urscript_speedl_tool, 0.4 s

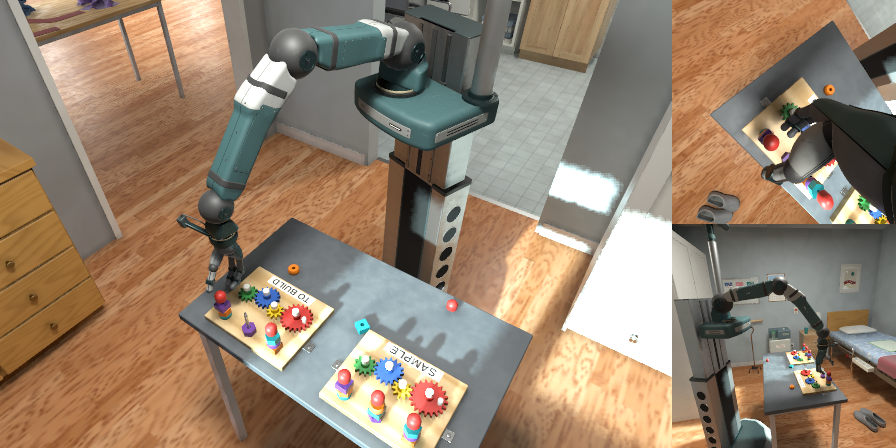R -300 882 755, -30 80 -53, 39 60 70, 63, tips 15 10 124, 21 89 125, 4 86 124. Base. Camera 1020, -1 67 74, 100 2 0

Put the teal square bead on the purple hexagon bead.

speedl(in_tool([-0.169, 0.064, -0.034, 0.28, -0.57, -1.00]), a=5)
rq_move(94)
set_thumb([0.000, 0.000, 0.000])
set_index([-0.002, -0.003, 0.003])
set_middle([0.001, -0.008, 0.003])
set_base([0.000, 0.000, 0.002])
